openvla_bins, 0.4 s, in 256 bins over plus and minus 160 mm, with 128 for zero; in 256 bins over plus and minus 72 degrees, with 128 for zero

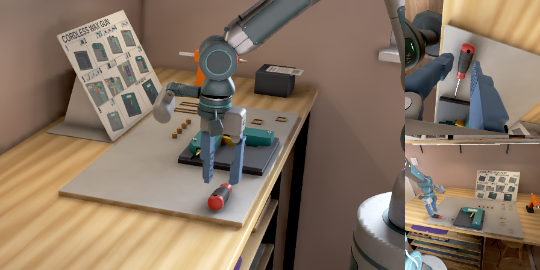R 18 83 1380, -5 93 36, -96 -14 25, 39. Base. Camera 628, 5 -94 -35

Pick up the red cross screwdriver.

128 132 128 128 128 128 111 128 128 128
